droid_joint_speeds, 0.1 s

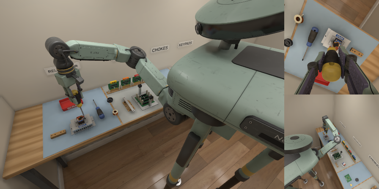R joints 13 108 -71 92 -70 107 -110, 628 289 204, 0 -1 -100, -24 97 -1, 31. Torso joints 593. Base. Camera 66 419 637, 53 -56 -64, -71 -70 3

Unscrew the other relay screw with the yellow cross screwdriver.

[-0.04, 0.01, -0.02, -0.05, -0.02, 0.04, -0.47, 1.00, 0.000, 0.000, 0.000, 0.00]
